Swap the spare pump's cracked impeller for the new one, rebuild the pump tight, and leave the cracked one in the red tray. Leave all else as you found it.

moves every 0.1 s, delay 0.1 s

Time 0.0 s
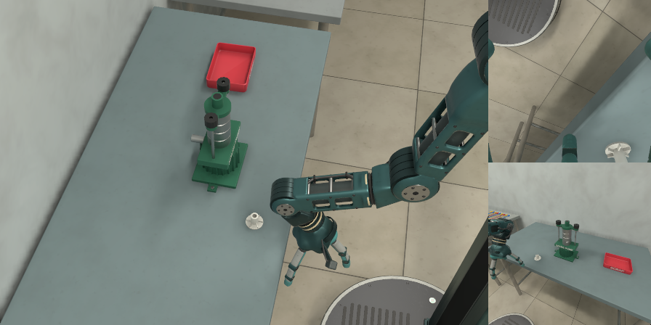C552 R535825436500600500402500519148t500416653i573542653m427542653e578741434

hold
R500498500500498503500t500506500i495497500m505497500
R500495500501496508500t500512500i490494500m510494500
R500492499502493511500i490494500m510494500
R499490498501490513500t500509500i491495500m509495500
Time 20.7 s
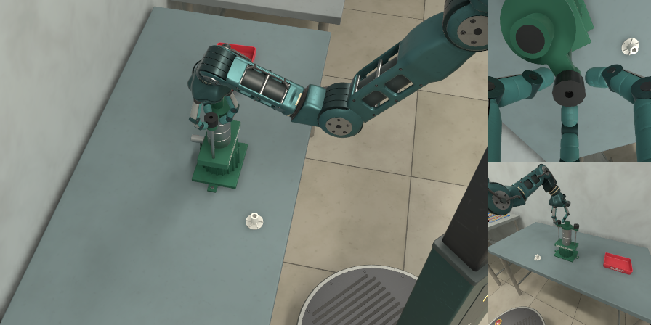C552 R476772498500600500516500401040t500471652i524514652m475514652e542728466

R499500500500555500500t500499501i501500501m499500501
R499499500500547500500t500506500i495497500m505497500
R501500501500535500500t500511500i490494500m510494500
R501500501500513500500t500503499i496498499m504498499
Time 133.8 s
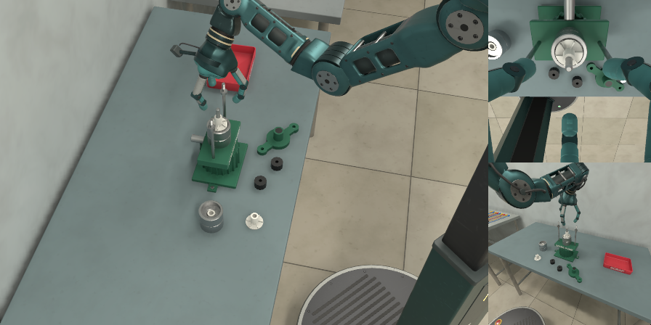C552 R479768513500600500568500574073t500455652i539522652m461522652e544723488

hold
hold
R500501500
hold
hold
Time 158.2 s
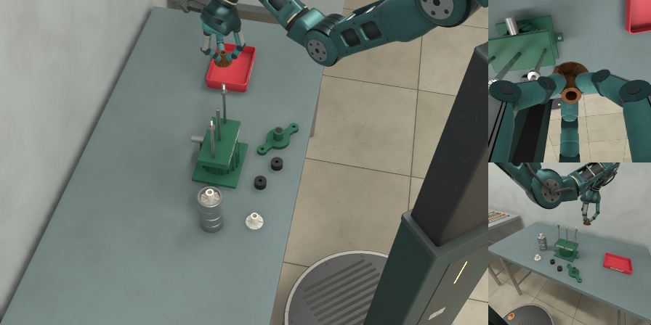C552 R482762548500600500579499562014t500487652i513508651m485508651e541722514

Ri490493494m510492494 B548497444
R501498496i490493494m510492494 B538498455
Ri490493494m510492494 B526499470
Ri490493494m510492494 B512499488
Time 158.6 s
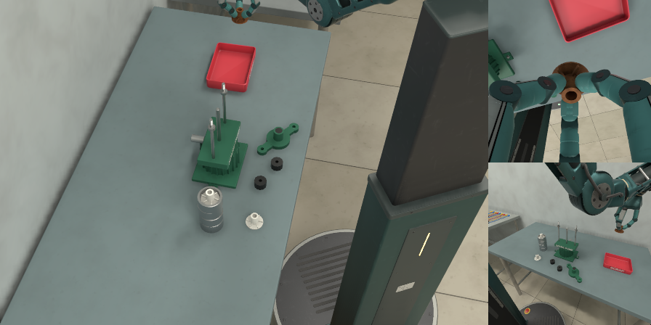C552 R493763589500600500589500546014t500487652i513508651m485508651e545722545

R499498495i490493494m510492494
Ri490493494m510492494
Ri490493494m510492494
Ri490493494m510492494
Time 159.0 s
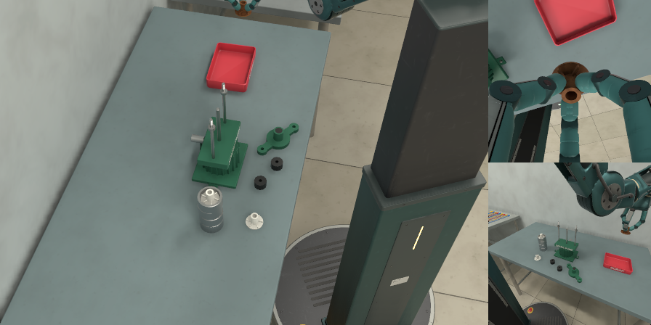C552 R494762590500600500589500545014t500487652i513508651m485508651e545722545

Ri490493494m510492494
Ri490493494m510492494
Ri490493494m510492494
Ri490493494m510492494
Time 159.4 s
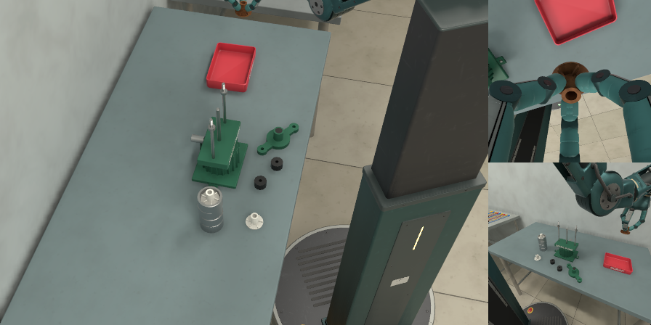C552 R494763591500600500589500545014t500487652i513508651m485508651e545722545

Ri490493494m510492494
R500500500i490493494m510492494 B500500500
R499506502500504500500i490493494m510492494
R497512503500509500500i490493494m510491494
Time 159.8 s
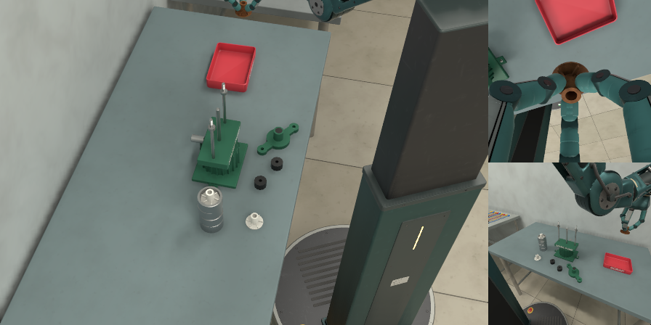C552 R494763590500600500590500544014t500487652i513508651m485508651e545722545

R494518503500513500500t500508496i490493494m510491494
R492521503500516500500i490493494m510491494
R493523504500518500500i490493494m510491494
R493524504500518500500i490493494m510491494
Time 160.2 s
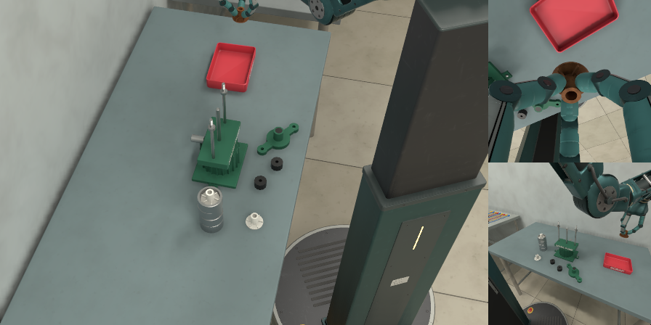C552 R491771592501600500597500524014t500487652i513508651m485508651e545724542

R493524504501518500500i490493494m510491494
R492524505501518501500i490493494m510491494
R492524505501518501500i490493494m510491494
R492523504500518500500i490493494m510491494
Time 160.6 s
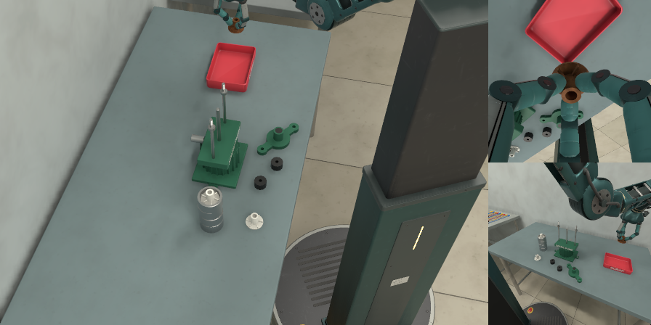C552 R488782594500600500600500497014t500487652i513508651m485508651e545725540

R492523504500518500500i490493494m510491494
R493523505501517500500i490493494m510491494
R494520504501515500500i490493494m510491494
R495515503501512501500i490493494m510491494
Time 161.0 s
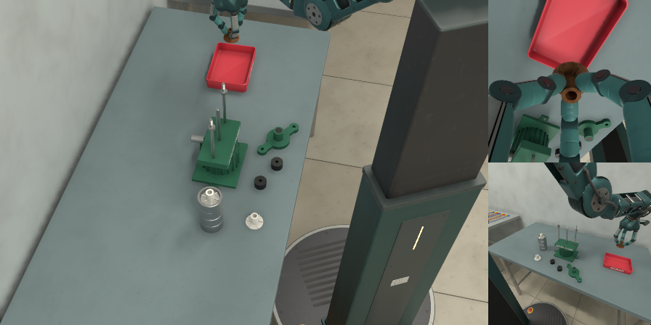C552 R485791595501600499597499474014t500487652i513508651m485508651e543724540

R497508501501507501500i490493494m510491494
R499503500i490493494m510491494
Ri490493494m510491494
Ri490493494m510491494
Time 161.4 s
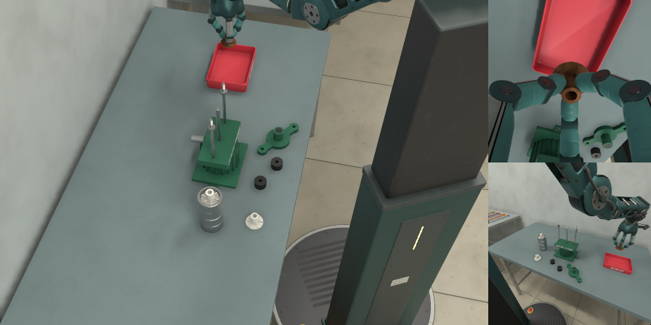C552 R483795596500600500593500463014t500487652i513508651m485508651e541723540

Ri490493494m510491494
R501504500i490492494m510491494e500504500
R501511500i490492494m510491494e500511501
R500519500i490492494m510491494e499517501
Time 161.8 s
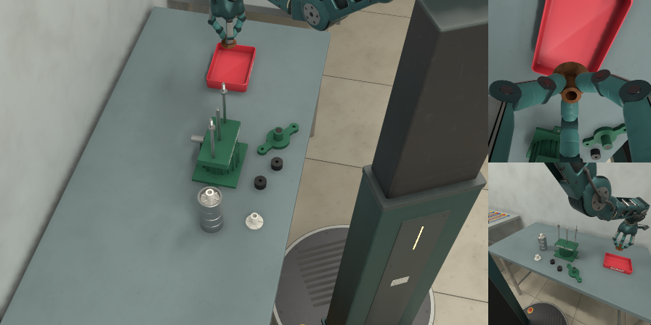C552 R484797596500600500593500463014t500487652i513508651m485508651e541725540

R500524500i490492494m510491494e498519502
R500523500i490492494m510491494e499518501
R500520500i490492494m510490494e499518501
R500518500i490492494m510490494e499518501
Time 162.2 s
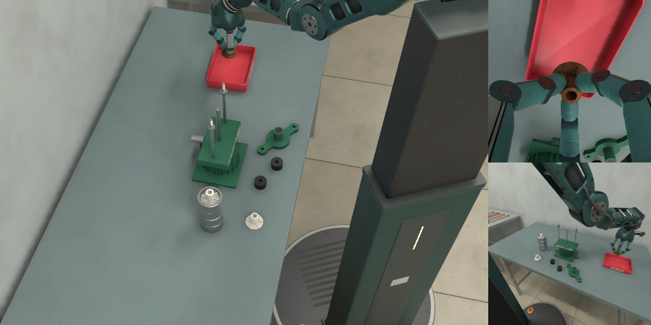C552 R484807596500600500593500463014t500487652i513508651m485508651e541733540

R500517500i490492494m510490494e499518501
R500516500i490492494m510490494e500518500
R500514500i490492494m510490494e500519500
R500508500i490492494m510490494e501517499
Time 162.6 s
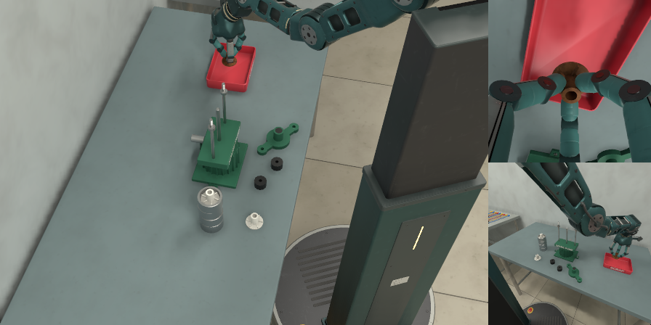C552 R484814596500600500593500463014t500487652i513508651m485508651e541739540

Ri490492494m510490493e500509500
Ri490492494m510490493
Ri490492494m510490493
Ri490492494m510490494
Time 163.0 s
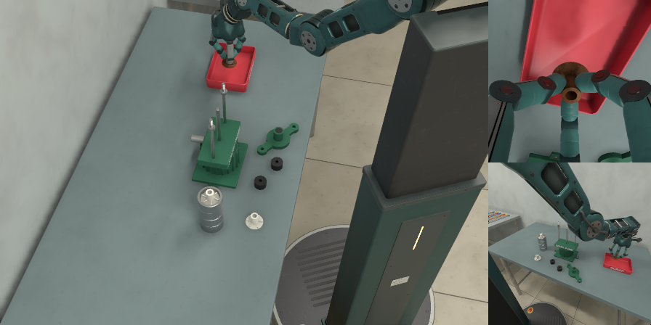C552 R484815596500600500593500463014t500487652i513508651m486508651e541743540

Ri490492494m509490494
R502506501i490492494m509490494
R504513503i490492494m510490494
R503521503i490492494m510490494
R501526502i490492494m510490494
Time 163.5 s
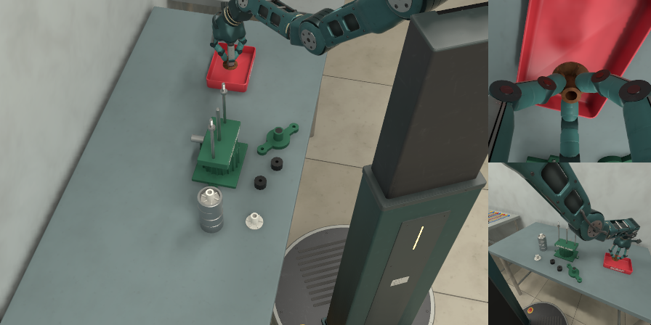C552 R485819597500600500593500463014t500487652i513508651m486508651e541742542

R500523501i490492494m510490494
R500515500500500500500t500507497i492493495m508491495
R500507500t500503499i497497498m504496498
R500502500t500499500i501500500m499500500
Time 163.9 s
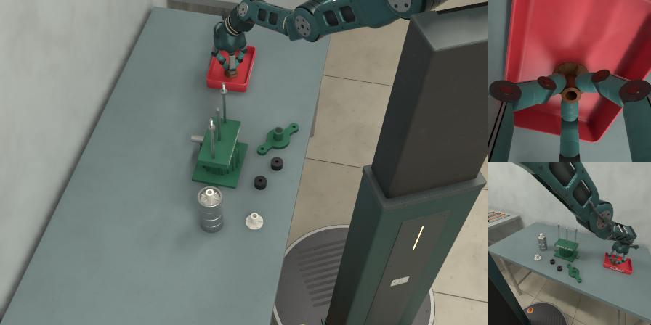C552 R485827597500600500593500463014t500487652i513508651m485508651e537737546

Rt500499500
Rt500498500i501501500m498501500
Rt500498500i502501500m498501500
R500501500t500495500i504502500m496502500
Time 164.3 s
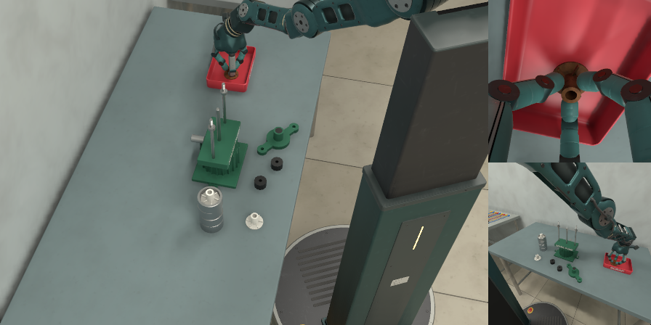C552 R485827597500600500593500463019t500484652i515509651m483510651e537735547

Rt500493500i506503501m495503501
Rt500493500i504502501
Rm498501501
hold
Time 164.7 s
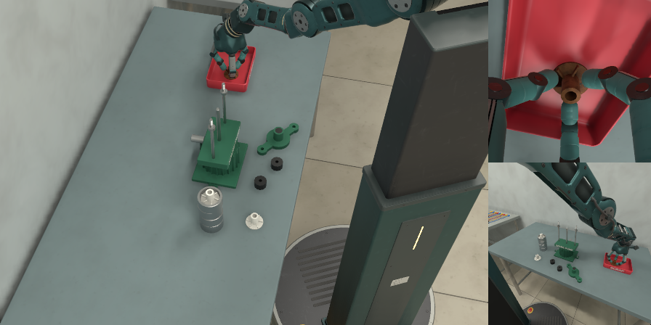C552 R485828597500600500593500463030t500477652i520511652m479512652e536735547

Ri501501500
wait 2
R500498500
R500493500e501495499
R501486499e500484500
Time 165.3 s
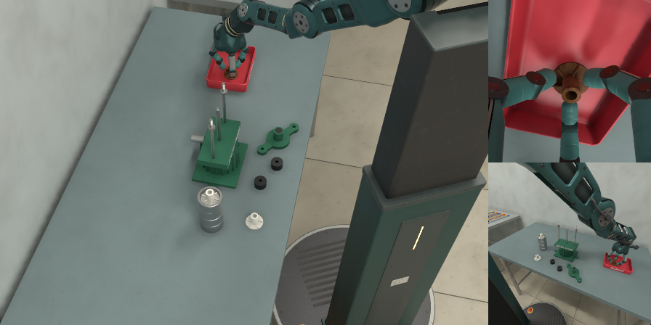C552 R485826597500600500593500463032t500476652i521512652m479512652e537735547

R500478499e501481498
R501474499e505486494
R501474499e504486495
R501477500e501481498
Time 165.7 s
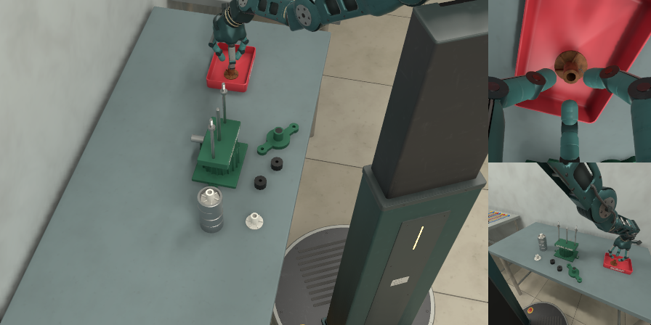C552 R485816597500600500593500463032t500476652i521512652m479512652e538728545

R500479500e500479500
R500482500e498477502
R500487500e494471507
hold
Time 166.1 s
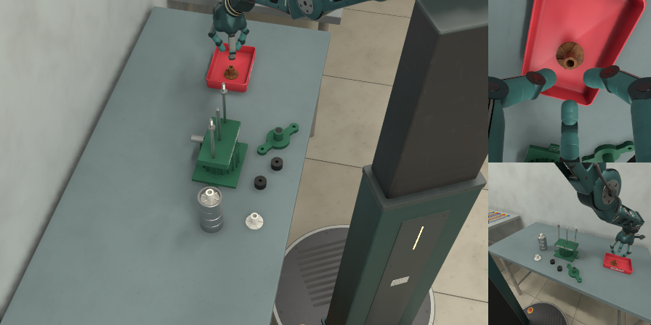C552 R485808597500600500593500463032t500476652i521512652m479512652e538720545

hold
hold
hold
hold
R503500494
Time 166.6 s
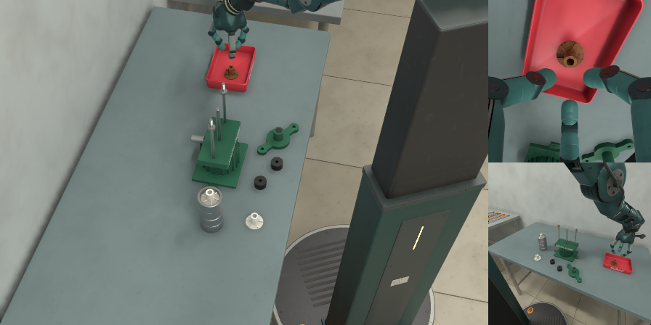C552 R485808597500600500593500463032t500476652i521512652m479512652e537716547

R507500486500499500500
R513500475500498500500
R517498469500497500500
R521499463500497500500
